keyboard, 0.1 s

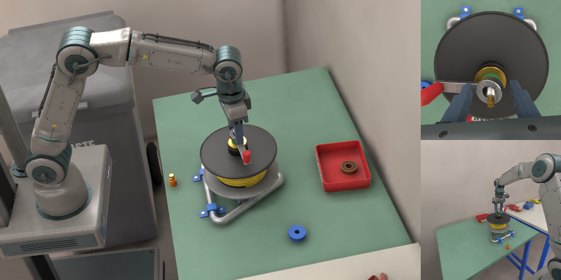R -72 1164 1280, 0 100 0, -27 0 96, 52. Camera 1379, -8 68 73, 99 12 0

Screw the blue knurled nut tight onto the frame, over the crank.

> r8 s1 q1
